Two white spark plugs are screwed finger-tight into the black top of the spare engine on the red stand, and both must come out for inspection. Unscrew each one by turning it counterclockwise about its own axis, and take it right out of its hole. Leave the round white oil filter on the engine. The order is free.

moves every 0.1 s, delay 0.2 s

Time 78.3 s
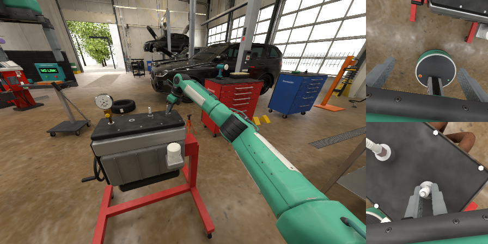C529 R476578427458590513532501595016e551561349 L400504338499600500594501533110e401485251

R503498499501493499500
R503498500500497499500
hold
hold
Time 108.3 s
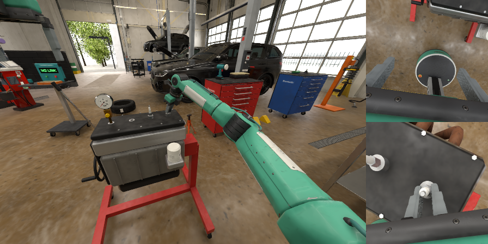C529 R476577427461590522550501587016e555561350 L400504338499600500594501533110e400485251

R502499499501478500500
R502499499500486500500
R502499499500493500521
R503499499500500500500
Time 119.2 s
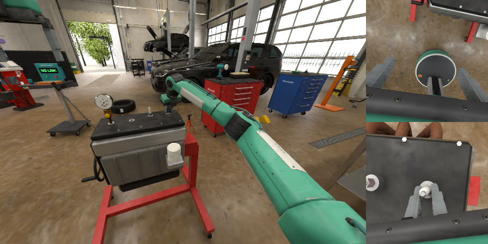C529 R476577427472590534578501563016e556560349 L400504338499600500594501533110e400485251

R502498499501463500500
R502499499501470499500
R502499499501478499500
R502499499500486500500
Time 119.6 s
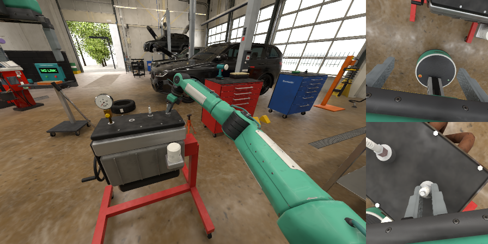C529 R476577427458590513531501595016e552558349 L400504338499600500594501533110e401485251

R502499499500493500500
hold
hold
R503499499500502500521
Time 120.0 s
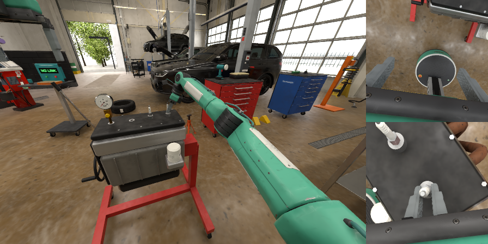C529 R476577427456590503508500600016e545555349 L400504338499600500594501533110e401485252

R503499499500506500500
R502498498500516500500
R501497498500527499500
R502497498500538499500
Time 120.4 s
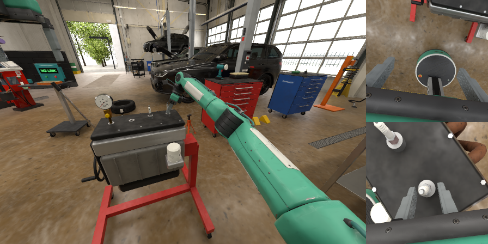C529 R476577427456590505512500599037e546556349 L400504338499600500594501533110e400485252

R501497497500547500500
R500498497500552500500e506497500
R499499497500554500500
R498499498500554500500
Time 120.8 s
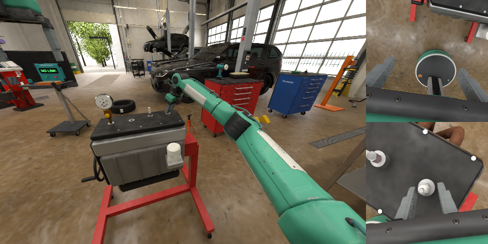C529 R476576427465590526560500580037e556560350 L400504338499600500594501533110e400485252

R498500498500554500500
R499500499500554500500
R500500500500551500500e448486491
R500500500500543500500
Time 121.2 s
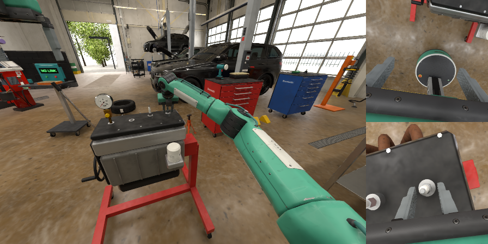C529 R476576427494590543599500513037e549556349 L400503338499600500594501533110e401485252

R501500500501534500463
R502501499500521499500
R502500499500510499500
R501500499500502500500
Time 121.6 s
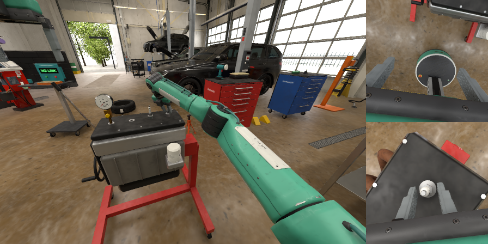C529 R476577427521590538587500451025e530551345 L400504338499600500594501533110e401485252

R501499499500497500500
R501499499500489500500
R501498498500482501500
R501498498500473501500
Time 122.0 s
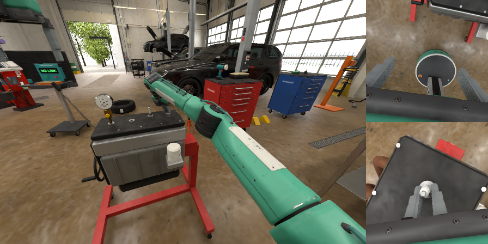C529 R476577427524590536583500445016e526550343 L400504338499600500594501533110e400485252

R501497497500466500500e537507509
R501497497500462500500
R501497497500460500500
R502497498500459500500
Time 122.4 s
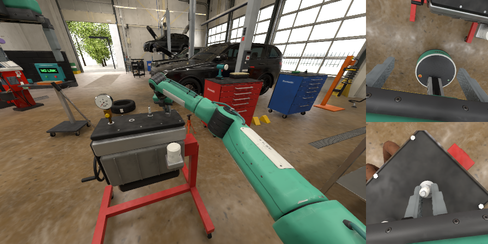C529 R476577427509590543598500479016e540554347 L400504338499600500594501533110e400485251

R502497498500459500500
R502497498501460500500e518505501
R502497498501460500500
R502497498500460500500
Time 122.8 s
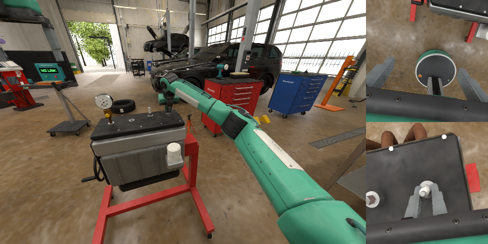C529 R476577427483590540593500537016e553558349 L400504338499600500594501533110e400485251

R503497498500460500500
R502498499501461500500
R502498499501463500500
R502499499501469500500
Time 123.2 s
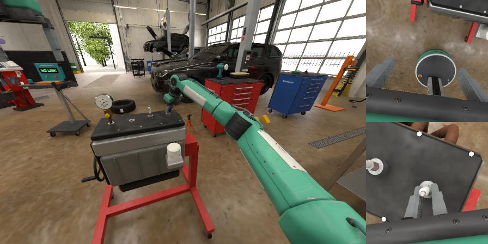C529 R476577427463590524556501583016e556559349 L400504338499600500594501533110e401485251

R502499499501477500500
R502499499500486500500
R502499499500494500521
R502499499500500500500
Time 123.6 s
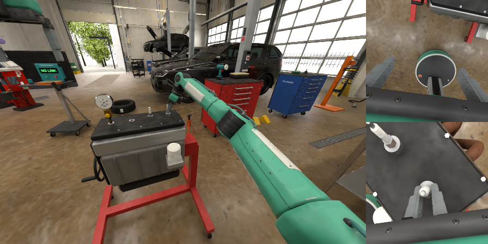C529 R476577427456590506514500599016e547557349 L400504338499600500594501533110e401485252

R502499499500505500500
R501498498500516500500
R502497498500527500500e523509503
R502497497500538500500
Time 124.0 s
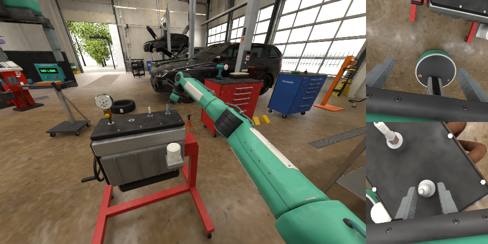C529 R476577427456590505512500599037e546556349 L400504338499600500594501533110e400485252

R501497497500547499500
R499498497500552500500e505497500
R498499497500554500500
R499499498500554500500
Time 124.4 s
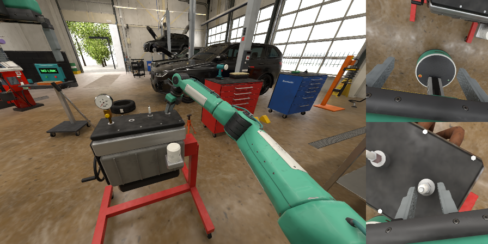C529 R476576427465590526560500580037e556559350 L400504338499600500594501533110e400485252

R499499499500554500500
R499500500500554500500
R499500500500551500500e448485490
R500501499500543500500
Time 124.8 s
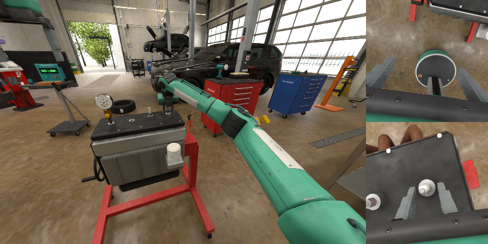C529 R476576427494590543599500513037e549556349 L400504338499600500594501533110e400485252

R502500499500534500463
R502501499500521499500
R501500499500510499500
R501499499501502500500
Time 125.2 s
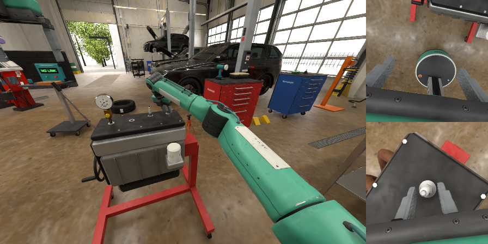C529 R476577427521590538587500451031e530551345 L400504338499600500594501533110e401485252

R501499499500497500500
R501498499500489500500
R501498498500482500500
R501498498500473501500
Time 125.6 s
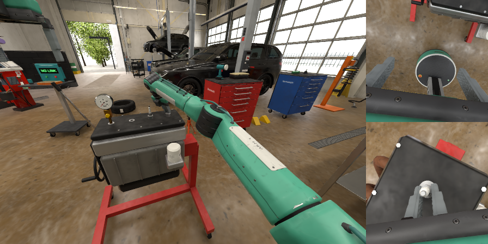C529 R476577427524590537584499446016e529551344 L400504338499600500594501533110e400485252

R501497498500466501500
R501497498500462500500e536508507
R501497498500460500500
R502497498500459500500
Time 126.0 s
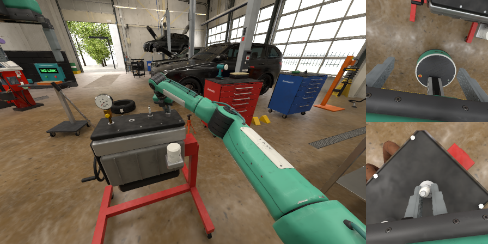C529 R476577427509590543598500479016e540554347 L400504338499600500594501533110e400485252

R502497498501459500500
R502497498501460500500
R502497498500460500500e509504500
R502497498500460500500
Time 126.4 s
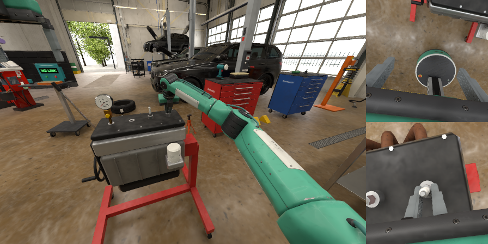C529 R476577427483590540593500537016e554558349 L400504338499600500594501533110e400485251

R502497498501460500500
R502497499501461500500
R502498499501463500500
R502498499501470500500
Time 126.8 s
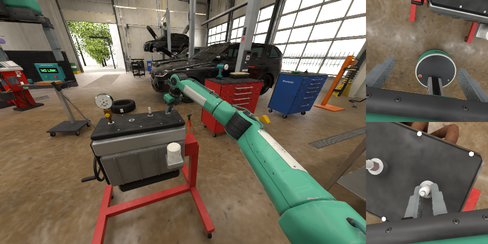C529 R476577427464590524556501583016e556559349 L400504338499600500594501533110e401485251

R502499499501477500500
R502499499500486500500
R502499499500493500500
hold
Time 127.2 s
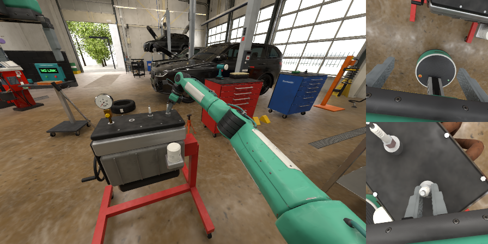C529 R476577427456590506514500599016e548556349 L400504338499600500594501533110e401485252

hold
R502499499500503500521
R502499499500506500500
R502498499500516500500
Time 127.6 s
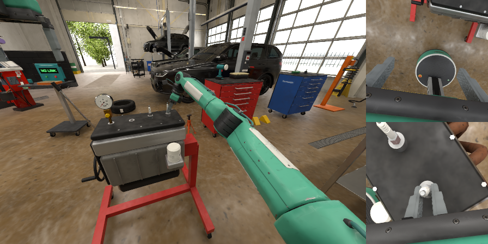C529 R476577427456590503508500600016e545555348 L400504338499600500594501533110e401485252

R502497498500527499500e522507502
R502497497500538499500
R501497496500547500500
R500498497500552500500
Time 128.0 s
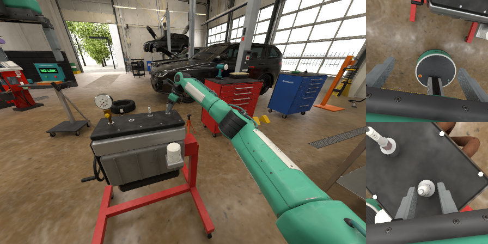C529 R476576427459590513530500595037e551558349 L400504338499600500594501533110e400485252

R499499498500553500500e492492499
R498499498500554500500
R498499498500555500500
R499500499500554500500
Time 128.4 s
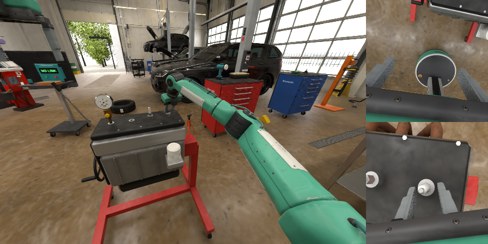C529 R476576427478590537586500551037e555557350 L400504338499600500594501533110e400485252

R499500500500551500500
R500501500500543500500
R501500500500534499463
R502500499500521499500
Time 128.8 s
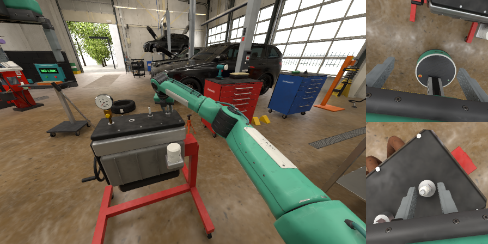C529 R476576427511590542597500475037e539553347 L400504338499600500594501533110e400485252

R501500498501510500500
R501500499501502501500
R501500499500497500500
R501499498500489500500e513501505
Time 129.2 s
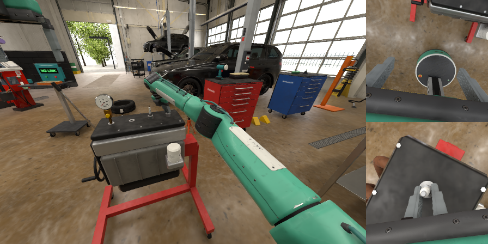C529 R476577427525590536583500444016e526550343 L400504338499600500594501533110e400485252

R501499498500482500500
R501498498500473500500
R501498497500466501500
R501498497500462501500
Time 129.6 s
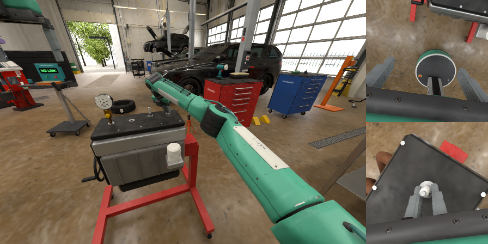C529 R476577427520590539590500456016e532551345 L400504338500600500594501533110e400485252

R501498497500460500500e531507506
R501498497500460500500
R502498497500460499500
R502497497500459499500
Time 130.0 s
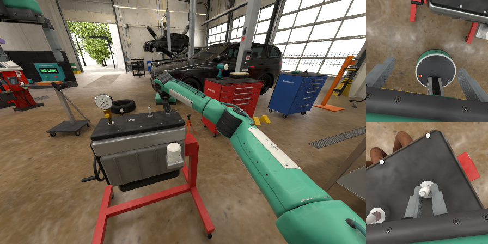C529 R476576427496590544600501508016e549555349 L400504338499600500594501533110e400485251

R502497498500459500500
R502497498500460500500
R503498498500460499500
R502498499500461499500e485493498
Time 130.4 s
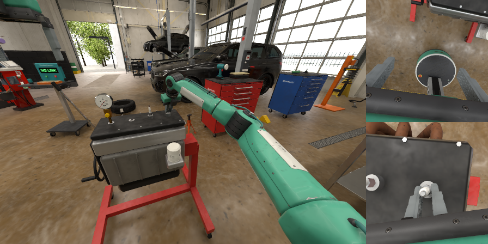C529 R476576427469590532573500568016e557559349 L400503338499600500594501533110e401485251

R502498499500463500500
R502499499500470500500
R502499499501478500500
R502500499501487500500
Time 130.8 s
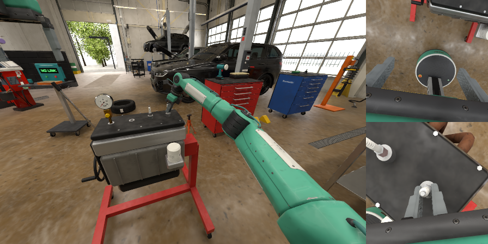C529 R476576427458590513531501595016e552557349 L400504338499600500594501533110e400485252

R502500499500494500521
R502499499500500499500
R503499499500505499500
R503498499500515500500
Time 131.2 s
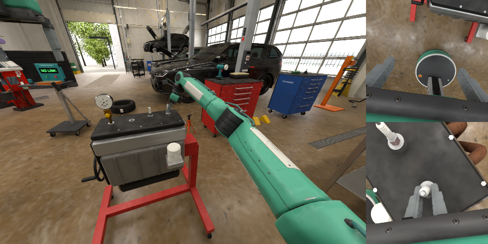C529 R476576427456590504509500600016e546555349 L400504338499600500594501533110e400485252

R504497499500527500500
R504497498500539500500
R503497497500548500500
R499498497500552500500e505495500
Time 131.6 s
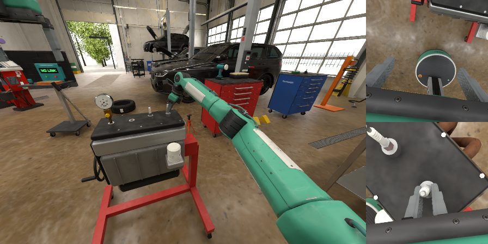C529 R476576427458590513530500596023e552557349 L400504338500600500594501533110e401485252

R498498497500554500500
R498498498500554500500
R499500498499554500500
R499500499500553500500
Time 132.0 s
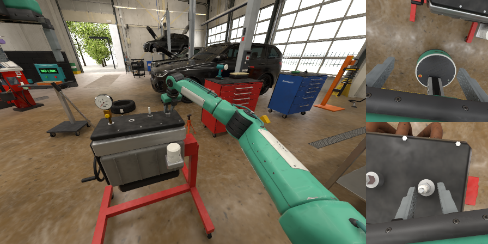C529 R476576427478590538586500550037e556557350 L400504338499600500594501533110e400485252

R499500500500551499500
R500501500500543499500
R501501499500534500463
R502501499500521500500
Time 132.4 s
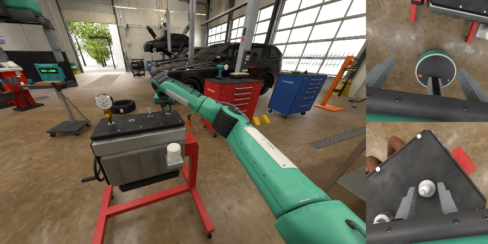C529 R476576427511590542597500475037e539553347 L400504338499600500594501533110e400485252

R501500499500510500500
R502499499500502500500
R502499499501497500500
R501499498500490500500e513501504
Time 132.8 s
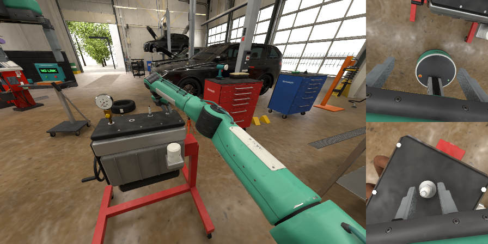C529 R476577427525590536583500444037e526550343 L400504338499600500594501533110e400485252

R501498498500482500500
R501498498500473501500
R501497498500466501500
R501497498500462500500
